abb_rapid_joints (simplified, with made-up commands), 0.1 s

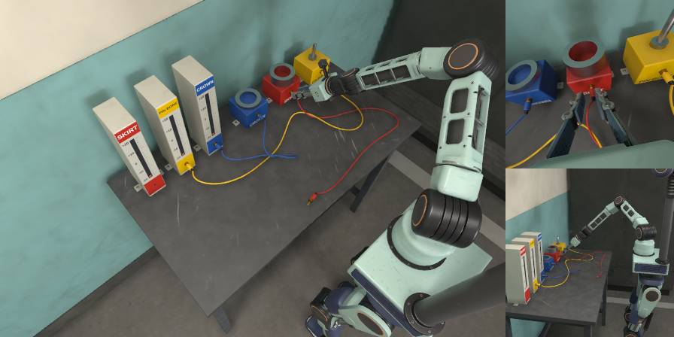R joints 61 63 43 96 35 -5 92, 676 -255 87, 72 3 -70, 5 -100 1, 26. Torso joints 438. Base. Camera 83 504 1054, 40 -34 -85, -66 -75 -1
MoveAbsJ [61.1,63.0,42.9,96.3,34.6,-5.5,92.2], v10, fine, tool0;
g_MoveTo 25.6;
Set_torso [437.8];
Set_base [0.0,0.0,0.0];

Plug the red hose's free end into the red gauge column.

MoveAbsJ [67.1,59.2,44.8,101.3,31.0,2.5,88.2], v300, fine, tool0;
Set_base [0.1,0.0,0.0];
